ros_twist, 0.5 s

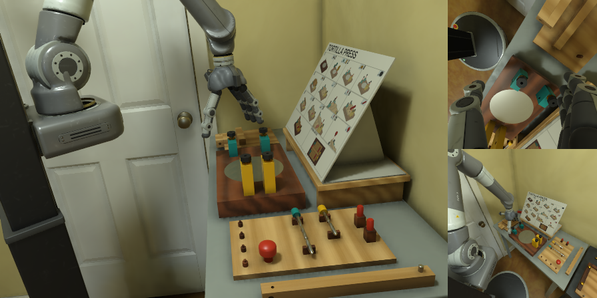R 482 -86 146, 0 0 -100, 100 -3 0, 152, tips 0 -90 177, 30 91 178, 0 89 178, -30 90 178. Base. Camera -100 -926 461, 51 78 -36, 81 -58 -11

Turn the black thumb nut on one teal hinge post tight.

twist: {linear: {x: 0.000, y: 0.000, z: 0.051}, angular: {x: 0.00, y: 0.00, z: 0.50}}
gripper: {position: 0.128}
thumb: {thumb_x: 0.000, thumb_y: 0.033, thumb_z: 0.000}
index: {index_x: 0.000, index_y: -0.038, index_z: 0.000}
middle: {middle_x: 0.000, middle_y: -0.035, middle_z: -0.001}
ring: {ring_x: 0.000, ring_y: -0.038, ring_z: -0.001}
cmd_vel: {linear: {x: 0.000, y: 0.000}, angular: {z: 0.000}}
